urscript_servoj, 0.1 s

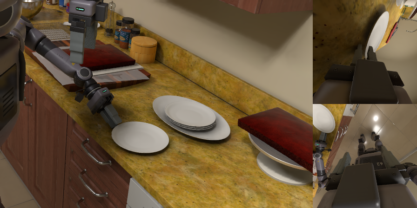R joints 154 -7 -116 58 -20 103 -123, 339 35 424, 0 0 -100, 0 -100 0, 94. L joints 98 110 -127 117 -44 18 -162, 372 416 25, 73 -43 -54, 46 -27 84, 20. Torso joints 420. Camera 569 -841 766, -4 89 -45, 98 12 14
servoj([2.6934, -0.1291, -2.0294, 1.0116, -0.3527, 1.7944, -2.1392]) # right
rq_move(0) # right
servoj([1.7054, 1.9237, -2.2238, 2.0355, -0.7736, 0.3198, -2.8324]) # left
rq_move(202) # left
set_torso([0.420])

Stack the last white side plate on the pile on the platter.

servoj([1.6983, 1.8653, -2.2309, 2.0284, -0.7723, 0.2711, -2.8044]) # left
